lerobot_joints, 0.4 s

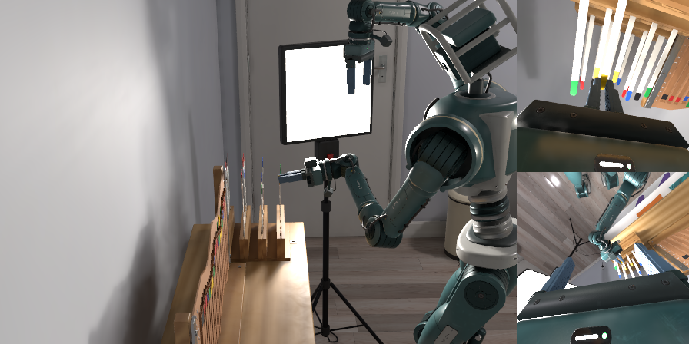R joints 145 12 -103 83 -37 97 -112, 352 -6 427, 0 0 -100, 0 100 0, 110. L joints 28 -8 -45 86 -61 -83 67, 574 53 126, 86 47 -17, -48 88 0, 10. Torso joints 432. Base. Camera -302 1728 849, 47 -81 -35, -87 -49 -3
{"right_j1.pos": 144.7, "right_j2.pos": 12.3, "right_j3.pos": -103.1, "right_j4.pos": 83.4, "right_j5.pos": -37.4, "right_j6.pos": 97.3, "right_j7.pos": -111.7, "right_grip.pos": 100, "left_j1.pos": 27.9, "left_j2.pos": -8.4, "left_j3.pos": -45.1, "left_j4.pos": 86.5, "left_j5.pos": -61.4, "left_j6.pos": -82.9, "left_j7.pos": 66.6, "left_grip.pos": 9, "t1.pos": 432.3, "forward.pos": 0.0, "left.pos": 0.0, "turn_left.pos": 0.0}

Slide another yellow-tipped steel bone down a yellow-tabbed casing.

{"right_j1.pos": 144.7, "right_j2.pos": 12.3, "right_j3.pos": -103.1, "right_j4.pos": 83.4, "right_j5.pos": -37.4, "right_j6.pos": 97.3, "right_j7.pos": -111.7, "right_grip.pos": 100, "left_j1.pos": 31.4, "left_j2.pos": -10.7, "left_j3.pos": -42.9, "left_j4.pos": 91.5, "left_j5.pos": -59.8, "left_j6.pos": -86.0, "left_j7.pos": 57.7, "left_grip.pos": 0, "t1.pos": 432.4, "forward.pos": 0.1, "left.pos": 0.0, "turn_left.pos": 0.0}
